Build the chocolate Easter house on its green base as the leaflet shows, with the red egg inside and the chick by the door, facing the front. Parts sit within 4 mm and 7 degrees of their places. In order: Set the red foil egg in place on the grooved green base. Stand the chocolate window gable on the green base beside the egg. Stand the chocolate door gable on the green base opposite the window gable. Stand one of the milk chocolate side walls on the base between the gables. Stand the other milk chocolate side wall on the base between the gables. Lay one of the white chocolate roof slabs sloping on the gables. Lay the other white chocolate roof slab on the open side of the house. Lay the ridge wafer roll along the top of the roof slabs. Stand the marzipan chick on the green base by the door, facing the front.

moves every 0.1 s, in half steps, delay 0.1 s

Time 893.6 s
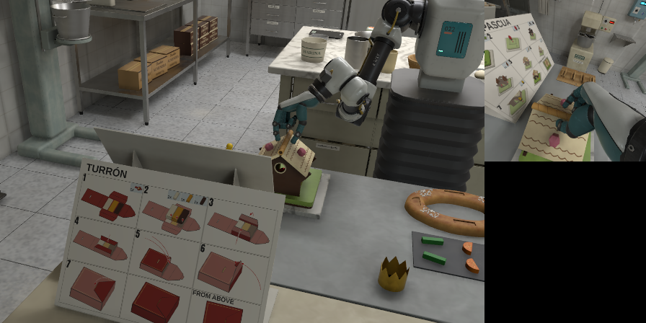C527 R534635552486591461405500532015t515526624i515569626m507543571r490541565l479539558e595638621

R505466507m500500502
R503478505m500500502
R503488503m500501502
hold
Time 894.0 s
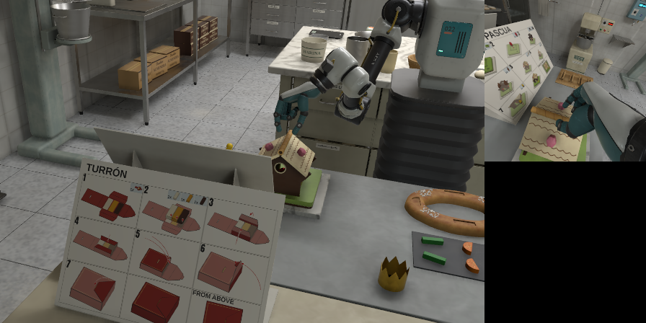C527 R535629553486591461405500532015t515526624i515569626m507543573r490541566l478539559e594636620

hold
R498496512499504502500t500495500i500505500
R492496522496510502500t500491500i500509500
R479496537492518504500
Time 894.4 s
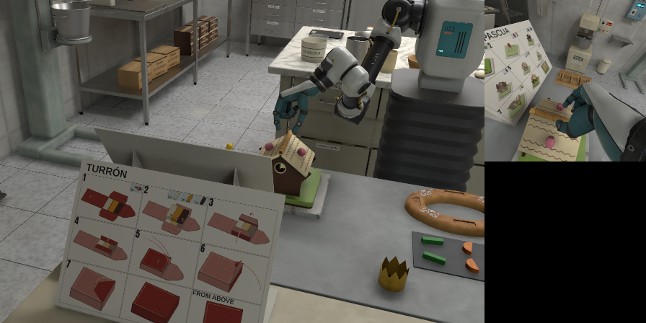C527 R533629555484590460406499535022t515522624i515573626m507544574r490541566l478539559e593637621

R470498551489524504500
R464498561488528505500
R462498567488532508500t500499500
R460504569488534508500
